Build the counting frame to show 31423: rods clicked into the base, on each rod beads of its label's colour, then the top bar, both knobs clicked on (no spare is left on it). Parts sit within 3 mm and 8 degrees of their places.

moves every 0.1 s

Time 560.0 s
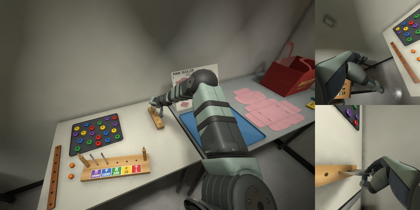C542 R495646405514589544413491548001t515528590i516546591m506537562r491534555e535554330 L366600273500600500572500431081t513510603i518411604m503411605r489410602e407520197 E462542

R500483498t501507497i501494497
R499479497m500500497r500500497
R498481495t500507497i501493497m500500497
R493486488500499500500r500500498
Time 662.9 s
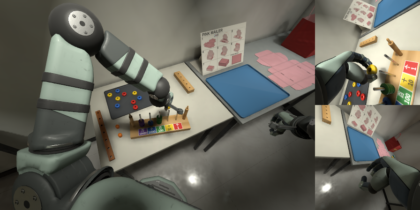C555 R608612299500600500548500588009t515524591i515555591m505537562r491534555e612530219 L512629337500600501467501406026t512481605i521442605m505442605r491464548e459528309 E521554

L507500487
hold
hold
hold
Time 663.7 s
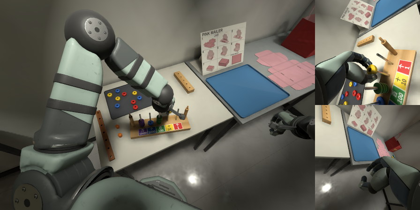C555 R608612299500600500548500588009t515524591i515555591m505537562r491534555e612530218 L513635335500600500467500406026t512481605i521442605m505442605r491464548e465531310 E521554

L499526499t500498500i500501500m500501500
L499531499t500501500i500500499m500499500
L499533499i500499500
L499529499t500501500i500499500m500499500
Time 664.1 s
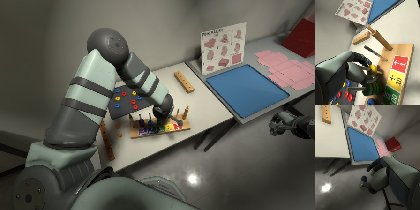C555 R608612299500600500548500588009t515524591i515555591m505537562r491534555e612530218 L513649335500600500467500406029t512482605i521441605m505440605r491464548e469540314 E521554

L498517499i500499500m500499500
Lt500503500i500497500m500497500
Lt500505500i500495500m500495500r500501502
L499499499t500504499m500496500r500501504
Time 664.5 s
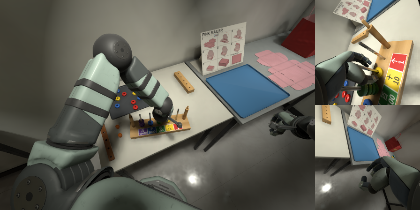C555 R608612299500600500548500588009t515524591i515555591m505537562r491534555e612530218 L513651335500600500467500406036t512486605i521437605m506436605r491465549e471544315 E521554

Lt501502499r501502505
L499497499t501499500r501501504e497501501
L499484499t500501500i499498500m500498500r500501503e492490498
L498468499t500501500r500500502
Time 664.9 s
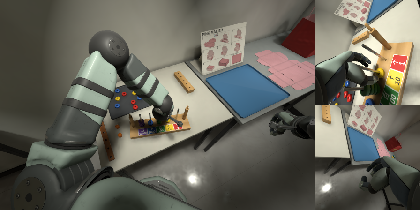C555 R608612299500600500548500588009t515524591i515555591m505537562r491534555e612530218 L513647335500600500467500406040t513487605i520435605m506434605r492466554e469542314 E521554

L497457499
L496455500r500500501
L488467510
L479482521
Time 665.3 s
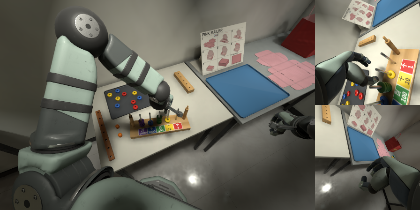C555 R608612299500600500548500588009t515524591i515555591m505537562r491534555e611530219 L509631338500600500467500406041t512487604i520434605m506434605r492466555e461530310 E521554

L469496531
L463505537
L461511539
L462512537e464519508
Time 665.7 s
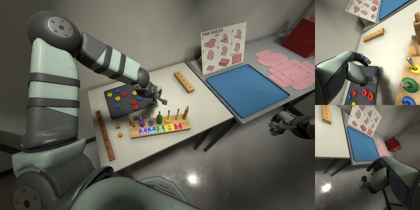C555 R608612299500600500548500588009t515524591i515555591m505537562r491534555e612530218 L495634354500600500467500406041t512487604i520434605m506434605r492466555e445532312 E521554

L462514537
L463516537
L463517537
L463519537
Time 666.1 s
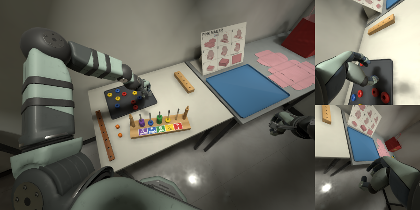C555 R608612299500600500548500588009t515524591i515555591m505537562r491534555e612530218 L479641370500600500467500406041t513487604i520434605m506434605r492466555e433541314 E521554

L464520537
L465522535
L466524534
L468526532
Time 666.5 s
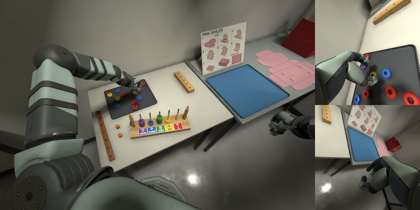C555 R608612299500600500548500588009t515524591i515555591m505537562r491534555e612530218 L463651385500600500467500406041t512487604i520434605m506433605r492466555e430551317 E521554

L475526525
L483524516
L492514507
hold
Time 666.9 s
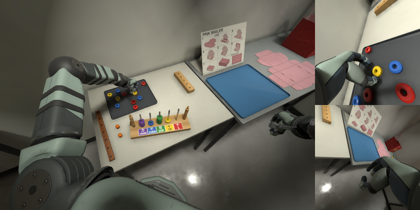C555 R608612299500600500548500588009t515524591i515555591m505537562r491534555e612530218 L457660391500600500467500406041t512487604i520434605m506433605r492466555e431562320 E521554

hold
hold
hold
hold
L500511499
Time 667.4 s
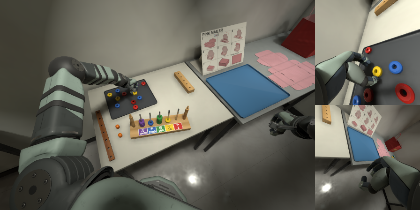C555 R608612299500600500548500588009t515524591i515555591m505537562r491534555e612530218 L457660391500600500467500406041t512487604i520434605m506433605r492466555e431562320 E521554

L501521498t500498500i500501500m500502500
L500517498t500495500i500505500m500505500
L500508499m500505500
Lt500495500i500504500m500505500
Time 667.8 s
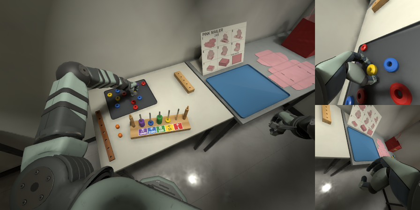C555 R608612299500600500548500588009t515524591i515555591m505537562r491534555e612530218 L457666391500600500467500406034t513484604i520438605m506438605r492466555e433567321 E521554

Lt500496500i500504500m500506500
Lt500496500i500504500m500506500
Lt500501500i500504500m500501500
L500498499i500504500
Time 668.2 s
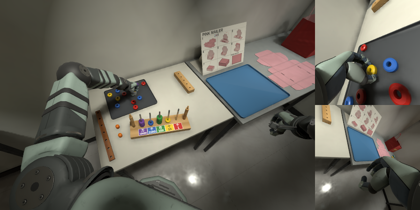C555 R608612299500600500548500588009t515524591i515555591m505537562r491534555e612530218 L457666391500600500467500406028t513482605i520442605m506442606r492466555e433567321 E521554

L501489498t500495499i500501500m500503499
L504479494t501489498i500501499m500506498r500500498
L513473485t501492499i500500499m500504499e493477496
L522472476i500501500r500500497
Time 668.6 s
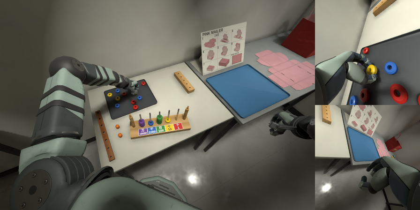C555 R608612299500600500548500588009t515524591i515555591m505537562r491534555e612530218 L460659388500600500467500406027t513481604i520442605m506442606r492466554e431561319 E521554

L528473469t500494499i500502500m499504499
L532474466r500500498
L533475466r500500498
L533476466t500493499m500505499
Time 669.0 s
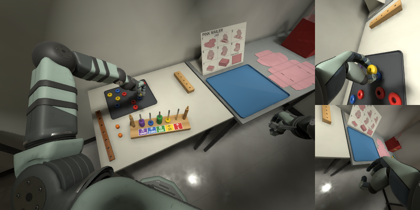C555 R608612299500600500548500588009t515524591i515555591m505537562r491534555e612530218 L474648375500600501467501406027t513481604i520442605m505442606r492466551e431548317 E521554

L532478465i499503499m500505498r500499498
L533478464
L533479464t500492498m500505498
L534479464r500499499
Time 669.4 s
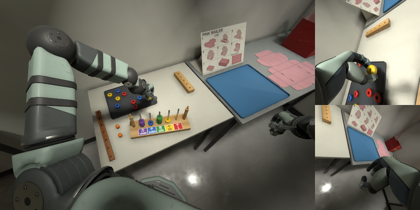C555 R608612299500600500548500588009t515524591i515555591m505537562r491534555e612530218 L488639360500600501467501406026t513481605i519442605m505443605r492465549e438539315 E521554

L535480463
L535481463e531484493
L534483464e533486492
L533486464e536487491
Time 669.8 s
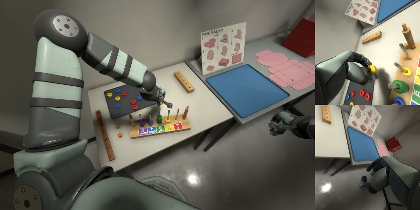C555 R608612299500600500548500588009t515524591i515555591m505537562r491534555e612530218 L504631345500600500467501406026t513481604i519442605m505442605r492465549e451531311 E521554

L527492470
L520498477
L511501487
hold
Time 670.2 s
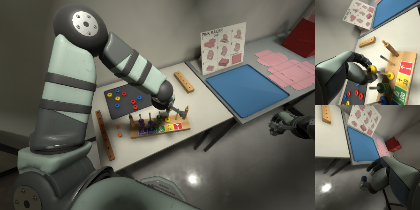C555 R608612299500600500548500588009t515524591i515555591m505537562r491534555e611530218 L513629335500600500467500406026t513481604i519442605m505442605r492465549e462528309 E521554

hold
hold
hold
hold
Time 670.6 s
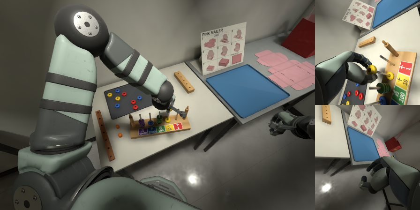C555 R608612299500600500548500588009t515524591i515555591m505537562r491534555e612530218 L513630335500600500467500406026t513481604i519442605m505442605r492465549e462528309 E521554

L500505499
L500512500
L499517500
L498520499t499494499i500502500m500504499r500500499
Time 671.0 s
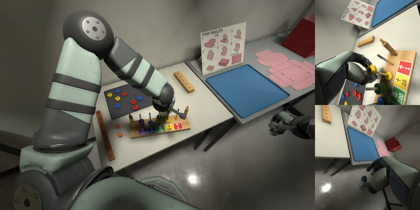C555 R608612299500600500548500588009t515524591i515555591m505537562r491534555e612530218 L513634335500600500467500406026t513481604i519442605m505442605r492465549e464532310 E521554

L499526499t500498500i500501500m500501500
L499532499t500501500i500499500m500499500r500500501
L499532499r500500501
L499528499t500501500i500499500m500499500
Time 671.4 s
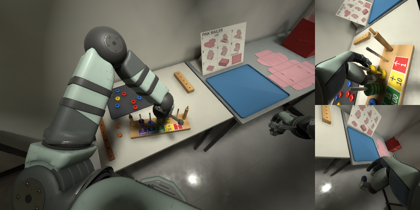C555 R608612299500600500548500588009t515524591i515555591m505537562r491534555e612530218 L513647335500600500467500405029t513483604i520441605m505441606r492465549e469541314 E521554

L499517499i500499500
Lt500503500i500497500m500497500
Lt500504500i500496500m500496500
Lt500503500m500495500r500501502
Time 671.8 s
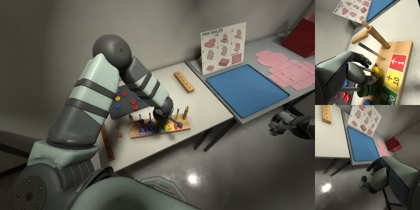C555 R608612299500600500548500588009t515524591i515555591m505537562r491534555e612530218 L513651335500600500467500406034t512485604i520438605m505438606r492464549e470544315 E521554

Lt500501500i500498500r500501504
Lr500501504
L499491499i500499500r500501504
L498476499
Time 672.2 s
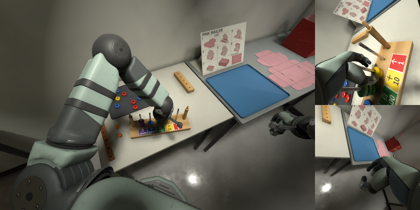C555 R608612299500600500548500588009t515524591i515555591m505537562r491534555e612530218 L513650335500600500467500406038t512486604i520436605m505435606r492466553e470543315 E521554

L498461499r500500502e484472491
L498452498
L490457504
L478472513
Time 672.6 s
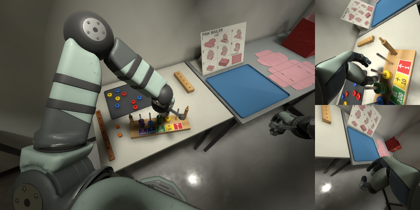C555 R608612299500600500548500588009t515524591i515555591m505537562r491534555e611530218 L512632336500600500467501406038t512486604i520436605m505435606r492466555e462530310 E521554

L466490522500499500500
L459504527500498500500
L456513529500497500500
L457518528500496500500
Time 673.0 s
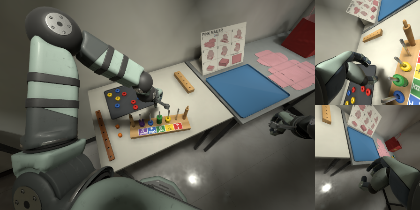C555 R608612299500600500548500588009t515524591i515555591m505537562r491534555e612530218 L496632346500600500470500405038t512486604i520436605m505435606r492466555e445531311 E521554

L458521527500496500500e464522508
L458522526500496500500
L458524527500496500500
L459526527501497500500
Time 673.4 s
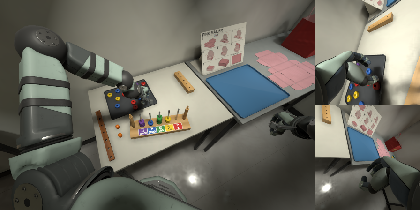C555 R608612299500600500548500588009t515524591i515555591m505537562r491534555e612530218 L478642358500600500475500403038t512486604i520436605m505435606r492466555e431540314 E521554

L460528526501497500500
L461529524500497500500
L467528521
L475525516
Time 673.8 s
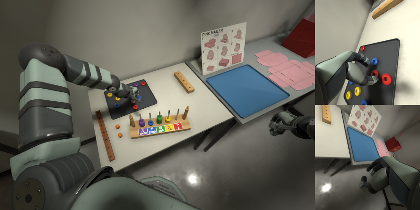C555 R608612299500600500548500588009t515524591i515555591m505537562r491534555e612530218 L462655369500600500479500402038t512486604i520436605m505435606r492466555e424550315 E521554

L485518509
L494508503
hold
hold
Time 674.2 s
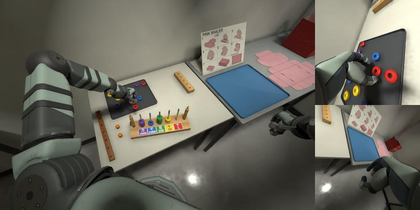C555 R608612299500600500548500588009t515524591i515555591m505537562r491534555e612530218 L457660371500600500479500402038t512486604i520436605m505435606r492466555e424554316 E521554

hold
hold
L500511499
L500521499t500498500i500501500m500503499
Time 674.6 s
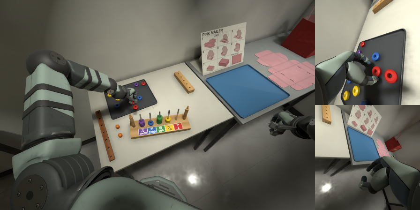C555 R608612299500600500548500588009t515524591i515555591m505537562r491534555e612530218 L458662371500600500479500402038t512486604i520436605m505435606r492466555e424556317 E521554

L500518500t500495500i500504500m500506499
L500508500500500499500t500495500
L500502499t500495500i500504500m500505500
Lt500496500i500504500m500504500
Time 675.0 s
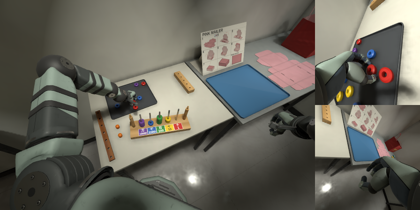C555 R608612299500600500548500588009t515524591i515555591m505537562r491534555e612530218 L457667371500600500479500402029t513482605i520440605m505440605r492466555e425560318 E521554

Lt500501500i500504500m500499500
Li500502500
L500498499t500495499i500501500m500502500
L501489498t501491498i500502499m500504499r500500497e497495498
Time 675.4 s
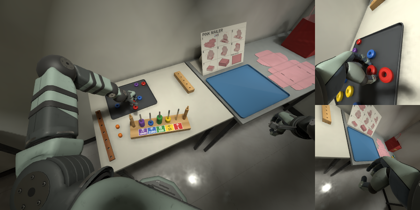C555 R608612299500600500548500588009t515524591i515555591m505537562r491534555e612530218 L458667371500600500479500402028t512482605i520442605m505440605r492466555e426559318 E521554

L505479497t500495499i500501499m500503499e495488496
L516474491501501500500t500495499i500502499m500503499
L527473485500502500500m500504499r500500498
L535473481500503500500r500500498
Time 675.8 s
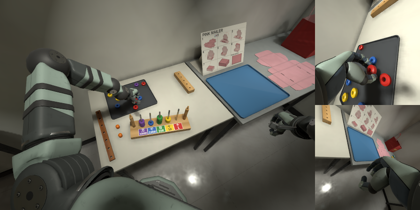C555 R608612299500600500548500588009t515524591i515555591m505537562r491534555e612530218 L464657368501600500478500403027t513481604i520442605m505441605r492466552e426553316 E521554

L539474479500504501500t500494499
L540475478500505501500i499503500r500499498
L541476478500506500500
L541477477500507500500
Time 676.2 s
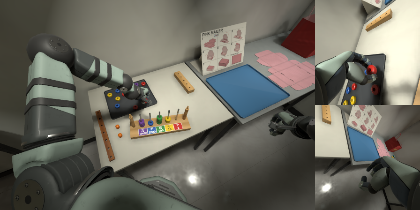C555 R608612299500600500548500588009t515524591i515555591m505537562r491534555e612530218 L482646360500600501471501404026t512481604i520442605m505441605r492465550e434544316 E521554

L541478477500507500500
L541479477500506500500r500500499e526488498
L541480477499506500500t501493499e527488496
L541480478499506500500e531487495
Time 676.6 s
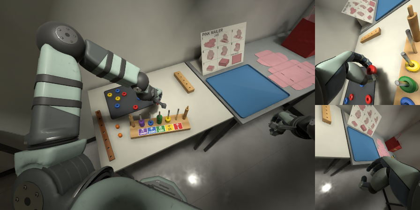C555 R608612299500600500548500588009t515524591i515555591m505537562r491534555e612530218 L500637350500600500462500408026t512481604i519442605m505441605r492465549e445537315 E521554

L542481477500505500500
L542483476500504500500t500493499m500504499
L541485477500504500500r500499499
L534491481
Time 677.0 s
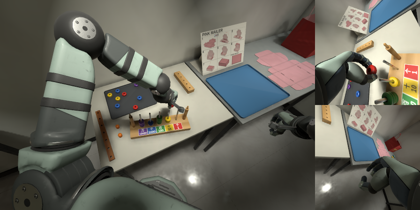C555 R608612299500600500548500588009t515524591i515555591m505537562r491534555e612530218 L518630341500600500455500411026t513481604i519442605m505441605r492465548e460532311 E521554

L525498486i500503499
L513501492
hold
hold
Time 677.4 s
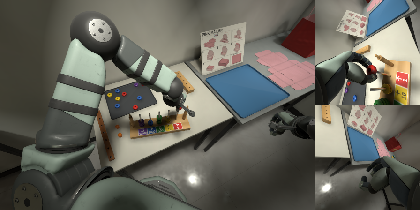C555 R608612299500600500548500588009t515524591i515555591m505537562r491534555e611530218 L525630337500600500455500411026t513481604i520442605m505441605r492464548e467531310 E521554

hold
hold
hold
L500505500
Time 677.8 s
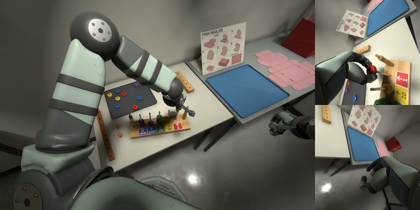C555 R608612299500600500548500588009t515524591i515555591m505537562r491534555e612530218 L525630337500600500455500411026t513481604i520442605m505441605r492464548e467531310 E521554

L500511500
L499517500
L499520499t500494499i500502500m500503499
L499526499t500498500i500501500m500501500
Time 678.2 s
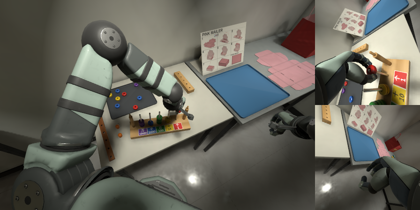C555 R608612299500600500548500588009t515524591i515555591m505537562r491534555e612530218 L526638337500600500455500411026t513481604i520442605m505441605r492464548e470536311 E521554

L499531499t500501500i500499500m500499500
L499533499e508528510
L500529499t500501500i500499500m500499500
L499517499t500501500i500499500m500499500
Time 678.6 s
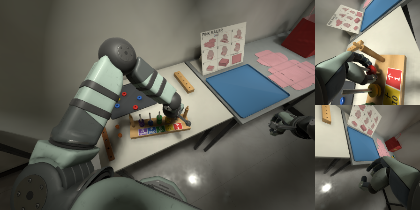C555 R608612299500600500548500588009t515524591i515555591m505537562r491534555e612530218 L526651337500600500455500411029t512482605i520441605m505440605r492464548e473546315 E521554

Lt500503500i500497500m500497500
Lt500504500i500496500m500496500
Li500496500r500501503
Lr500502505
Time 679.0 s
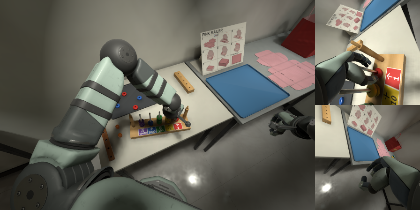C555 R608612299500600500548500588009t515524591i515555591m505537562r491534555e612530218 L526651337500600500455500411037t512486605i520437605m505436605r492465549e474547315 E521554

Li500498500m500499500r500502506
L498491500t500502500i500497500m500498500
L498476500r500500503
L498463499
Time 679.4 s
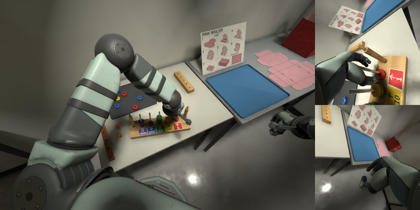C555 R608612299500600500548500588009t515524591i515555591m505537562r491534555e612530218 L525645337500600500455500411041t512487605i520434605m505434605r492466555e472544314 E521554

L498455498
L492458502
L480470510
L468484519500499500500
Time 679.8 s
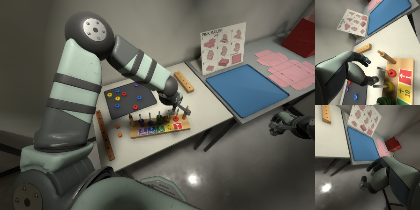C555 R608612299500600500548500588009t515524591i515555591m505537562r491534555e611530219 L520630340500600500455500411041t512488605i520434605m505434605r492466555e464532311 E521554

L459495525e458501506
L454504527500498500500
L453508527500498500500
L455510527500498500500
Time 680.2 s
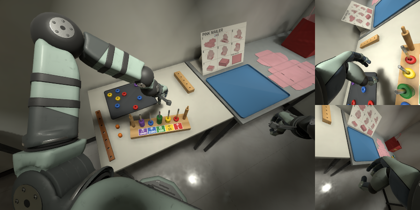C555 R608612299500600500548500588009t515524591i515555591m505537562r491534555e612530218 L501631351500600500457500410041t512488605i520434605m505434605r492466555e446533312 E521554

L455512527500497500500
L456513526500497500500
L456514526500497500500
L456515526e470518500
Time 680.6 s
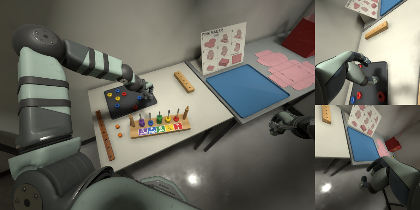C555 R608612299500600500548500588009t515524591i515555591m505537562r491534555e612530218 L482638363500600500461500408041t512488605i520434605m505434605r492466555e432538313 E521554

L456516526501498500500
L456517526501497500500
L457517525500497500500
L457518525500497500500
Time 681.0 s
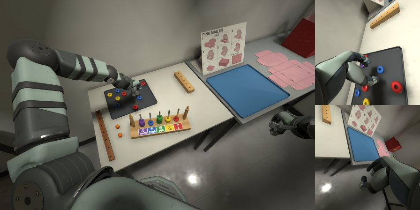C555 R608612299500600500548500588009t515524591i515555591m505537562r491534555e612530218 L464645374500600500465500407041t512488605i520434605m505434605r492466555e422546313 E521554

L458519526
L459520525500498499500
L458521524
L463521521
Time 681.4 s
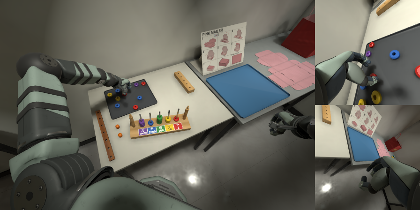C555 R608612299500600500548500588009t515524591i515555591m505537562r491534555e612530218 L446654385500600500467500406041t512488605i520434605m505434605r492466555e419555314 E521554

L472521516
L483515510
L494506503
hold
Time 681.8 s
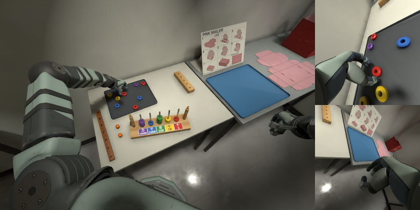C555 R608612299500600500548500588009t515524591i515555591m505537562r491534555e612530218 L439660389500600500466500406041t512488605i520434605m505434605r492466555e419563315 E521554

hold
hold
hold
L499511499
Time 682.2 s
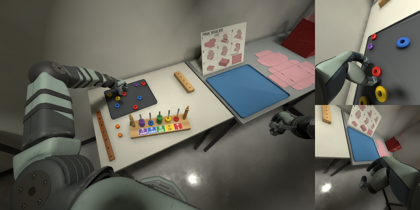C555 R608612299500600500548500588009t515524591i515555591m505537562r491534555e612530218 L439660389500600500467500406041t512488605i520434605m505434605r492466555e419563315 E521554

L499521499t501497500i500501500m500502500
L500518499t501494500i500505500m500505500
L500508499m500505500
Lt500495500i500504500m500505500
